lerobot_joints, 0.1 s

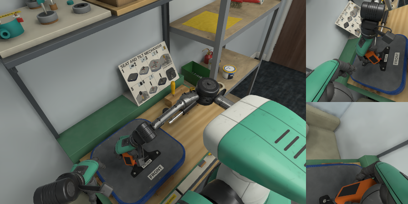R joints 106 5 -89 95 67 -72 49, 439 172 262, 10 -11 -99, 73 69 0, 35, tips 20 19 124, 21 69 126, 4 68 125, -12 66 120, -28 86 110. L joints 95 96 -50 116 121 -89 -16, 343 338 418, 1 0 -100, -70 71 -1, 96, tips 15 12 123, 21 -106 124, 4 -106 125, -13 -107 122, -28 -104 102. Torso joints 273. Base. Camera -8 368 1027, 55 -46 -69, -69 -72 -8
{"right_j1.pos": 105.6, "right_j2.pos": 4.9, "right_j3.pos": -89.5, "right_j4.pos": 95.2, "right_j5.pos": 66.9, "right_j6.pos": -71.8, "right_j7.pos": 49.3, "right_grip.pos": 36, "right_thumb_x.pos": 19.9, "right_thumb_y.pos": 18.5, "right_thumb_z.pos": 124.5, "right_index_x.pos": 20.9, "right_index_y.pos": 69.0, "right_index_z.pos": 125.7, "right_middle_x.pos": 4.1, "right_middle_y.pos": 67.7, "right_middle_z.pos": 124.8, "right_ring_x.pos": -12.3, "right_ring_y.pos": 66.1, "right_ring_z.pos": 120.2, "right_little_x.pos": -27.7, "right_little_y.pos": 86.2, "right_little_z.pos": 110.1, "left_j1.pos": 95.3, "left_j2.pos": 96.0, "left_j3.pos": -50.4, "left_j4.pos": 115.8, "left_j5.pos": 121.2, "left_j6.pos": -88.9, "left_j7.pos": -16.0, "left_grip.pos": 100, "left_thumb_x.pos": 15.1, "left_thumb_y.pos": 12.0, "left_thumb_z.pos": 123.1, "left_index_x.pos": 21.1, "left_index_y.pos": -105.7, "left_index_z.pos": 124.2, "left_middle_x.pos": 4.0, "left_middle_y.pos": -106.2, "left_middle_z.pos": 125.3, "left_ring_x.pos": -12.5, "left_ring_y.pos": -106.9, "left_ring_z.pos": 121.5, "left_little_x.pos": -28.1, "left_little_y.pos": -104.4, "left_little_z.pos": 102.2, "t1.pos": 273.0, "forward.pos": 0.0, "left.pos": 0.0, "turn_left.pos": 0.0}

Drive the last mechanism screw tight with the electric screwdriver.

{"right_j1.pos": 105.7, "right_j2.pos": 5.0, "right_j3.pos": -89.3, "right_j4.pos": 95.3, "right_j5.pos": 67.1, "right_j6.pos": -71.9, "right_j7.pos": 49.2, "right_grip.pos": 21, "right_thumb_x.pos": 15.4, "right_thumb_y.pos": 66.6, "right_thumb_z.pos": 103.5, "right_index_x.pos": 20.1, "right_index_y.pos": 40.6, "right_index_z.pos": 114.7, "right_middle_x.pos": 5.0, "right_middle_y.pos": 53.2, "right_middle_z.pos": 118.0, "right_ring_x.pos": -11.8, "right_ring_y.pos": 58.8, "right_ring_z.pos": 118.1, "right_little_x.pos": -28.0, "right_little_y.pos": 87.6, "right_little_z.pos": 109.4, "left_j1.pos": 95.3, "left_j2.pos": 96.1, "left_j3.pos": -50.4, "left_j4.pos": 115.8, "left_j5.pos": 121.2, "left_j6.pos": -88.9, "left_j7.pos": -16.0, "left_grip.pos": 100, "left_thumb_x.pos": 15.1, "left_thumb_y.pos": 12.0, "left_thumb_z.pos": 123.1, "left_index_x.pos": 21.1, "left_index_y.pos": -105.7, "left_index_z.pos": 124.2, "left_middle_x.pos": 4.0, "left_middle_y.pos": -106.2, "left_middle_z.pos": 125.3, "left_ring_x.pos": -12.5, "left_ring_y.pos": -106.9, "left_ring_z.pos": 121.5, "left_little_x.pos": -28.1, "left_little_y.pos": -104.4, "left_little_z.pos": 102.2, "t1.pos": 273.1, "forward.pos": 0.1, "left.pos": 0.1, "turn_left.pos": 0.0}
